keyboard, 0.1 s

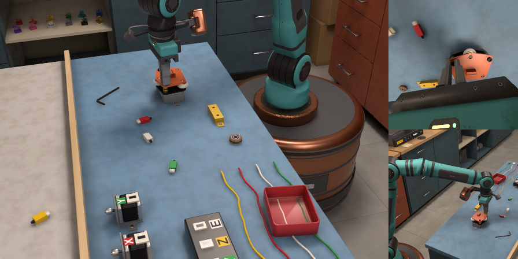R -95 624 1150, 0 100 0, -36 0 93, 9. Camera 698, -1 57 82, 100 2 0

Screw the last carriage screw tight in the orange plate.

> e11 x8
